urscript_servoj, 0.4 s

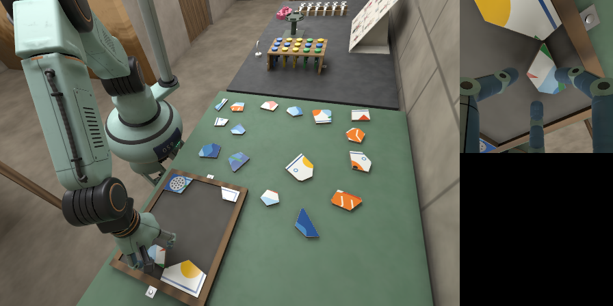R joints 39 30 100 10 42 94, 375 -321 43, 1 0 -100, -76 -65 -1, 49, tips 0 -33 147, 29 17 147, -28 17 147. Torso joints 231. Base. Camera 696 -305 596, -46 46 -76, 80 58 -14
servoj([0.6820, 0.5313, 1.7465, 0.1668, 0.7341, 1.6387])
rq_move(166)
set_thumb([0.000, -0.033, 0.147])
set_index([0.029, 0.017, 0.147])
set_middle([-0.028, 0.017, 0.147])
set_torso([0.231])
set_base([0.000, 0.000, 0.0000])

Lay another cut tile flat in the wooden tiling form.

servoj([0.5312, 0.4036, 1.9276, 0.1475, 0.6626, 1.4277])
rq_move(135)
set_thumb([0.000, -0.042, 0.147])
set_index([0.036, 0.021, 0.147])
set_middle([-0.036, 0.021, 0.147])
set_base([0.000, 0.000, 0.0001])
